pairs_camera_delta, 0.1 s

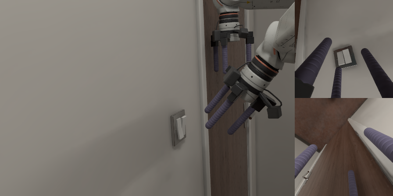R 289 -102 991, 7 99 15, -49 17 -86, 116. L 175 59 719, -51 74 44, -56 10 -82, 76. Camera 1403, -7 -99 -15

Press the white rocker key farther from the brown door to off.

R: position x=-1 y=+1 z=+0 rotation rx=+0.0 ry=+0.0 rz=-0.1 | L: position x=+29 y=-10 z=-18 rotation rx=-0.2 ry=-0.2 rz=-0.6 grip=+27
